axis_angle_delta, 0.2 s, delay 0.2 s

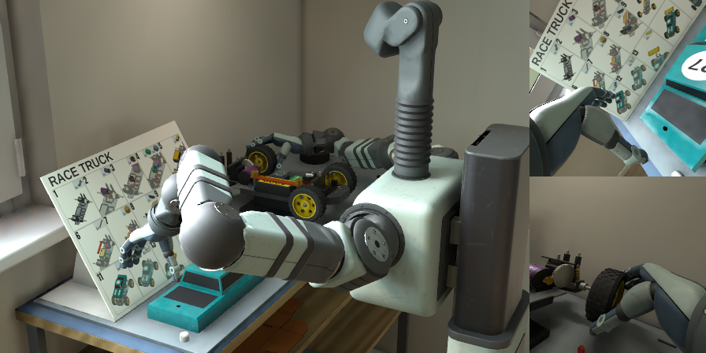R 622 -459 82, 38 75 -54, 83 -1 56, 81, tips 12 -11 103, 17 89 104, 3 85 106, -11 80 102. L 442 257 115, -1 1 -100, -98 17 1, 81, tips 13 16 99, 17 -95 101, 4 -96 102, -11 -96 99. Base. Camera -378 1283 772, 46 -82 -35, -87 -49 -1

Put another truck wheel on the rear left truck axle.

right position: 0.1 0.2 0.1; rotation: -0.75 -0.03 -0.66 1.5; gripper: 7.1; thumb: 0.1 3.4 0.4; index: -0.2 -1.7 0.4; middle: 0.3 -1.2 0.0; ring: 0.0 0.0 0.0
left position: 0.0 0.0 0.0; rotation: -0.94 0.34 0.00 0.1; thumb: 0.0 0.0 0.0; index: 0.0 0.0 0.0; middle: 0.0 -0.1 0.0; ring: 0.0 0.0 0.1
base: 0.0 0.0 0.0
